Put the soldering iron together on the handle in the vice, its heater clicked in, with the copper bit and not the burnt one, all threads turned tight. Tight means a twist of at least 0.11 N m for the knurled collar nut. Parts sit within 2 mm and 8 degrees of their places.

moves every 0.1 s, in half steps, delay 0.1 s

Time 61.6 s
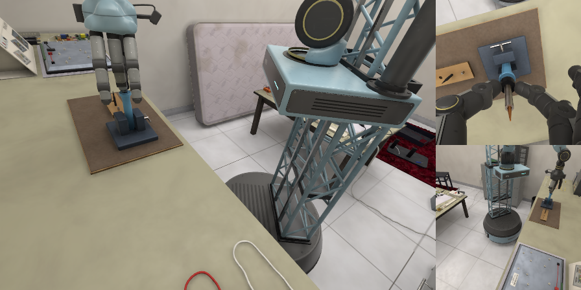C538 R447558378501600496522495403017t500478675i530595676m500519677r470594676e511410437

R500502500500592500500
R502500500500590500500
R502500500500590500500
R502500500500590500500
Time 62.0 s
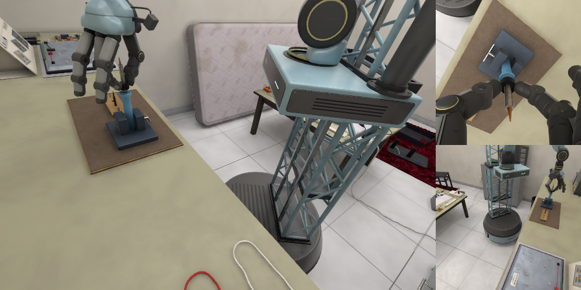C538 R447557378498600496454495411017t500478675i530595676m500519677r470594676e515406428

R502500500500590500500
R502500500500588500500
R500500500500588500500
R502500498500586500500
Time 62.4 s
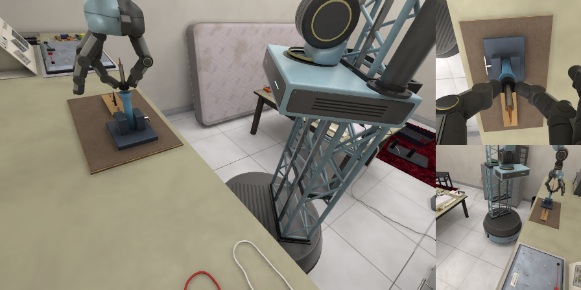C538 R447558379496600498408495460017t500478675i530595676m500519677r470594676e519404419

R502500498500586500500
R500500500500586500500e505498473
R500500500500586500500t500506499m500489497
R500500498500588500500
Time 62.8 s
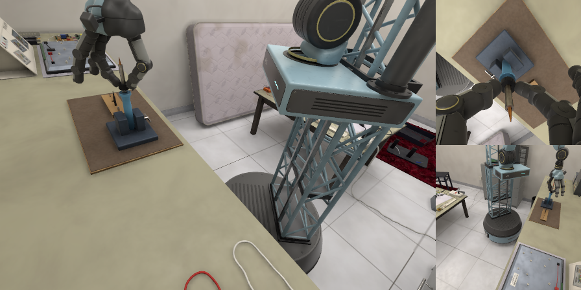C538 R447558379495600501403495524017t500478675i530595676m500519677r470594676e521403412

R500500498500588500500
R502502498500588500500
R500502500500588500500
R500502500500590500500
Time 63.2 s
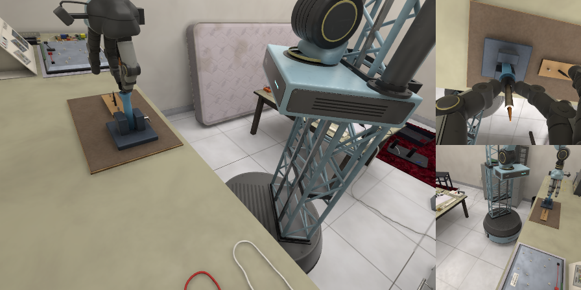C538 R447557378497600503439496579017t500478675i530595676m500519678r470594676e522403405

R500502498500594500500
R500500498500594500500
R500500500500594500500e498506480
R500502500500594498500
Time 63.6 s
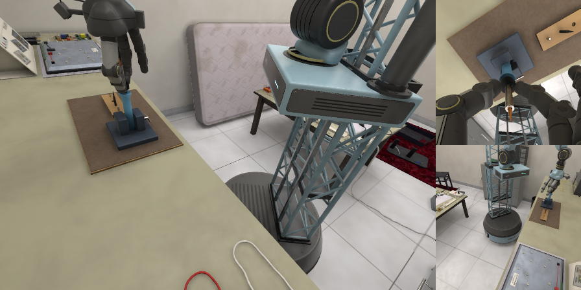C538 R447557378499600504504496600017t500478675i530595676m500519678r470594676e523403399

R500502500500596498500
R500500500502596500500
R500500500502590500500
R500502500500578500500
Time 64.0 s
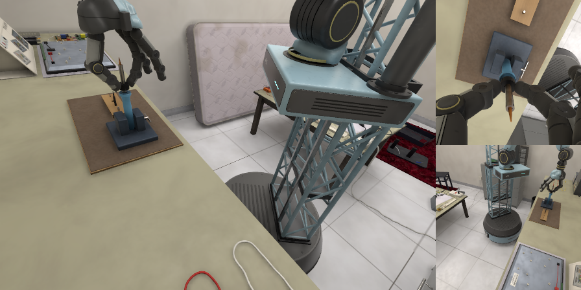C538 R447557378503600504569495572017t500478676i530595676m500519678r470594676e523404395

R500502500500570500500
R500502502500556500500e507504470
R500502502500538500500e512508455
R500502500500526500500e514510444
